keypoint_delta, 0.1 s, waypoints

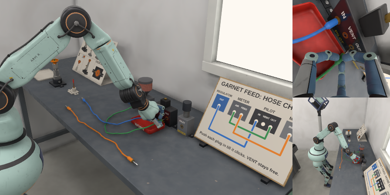R 64 640 1133, 50 76 42, 85 -32 -42, 11, tips 0 -14 132, 10 5 131, -12 8 132. Base. Camera 1533, 0 42 91, 100 0 0

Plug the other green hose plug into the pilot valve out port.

R503500503509497495491504504t500506495i500499500m506492494 B500500500
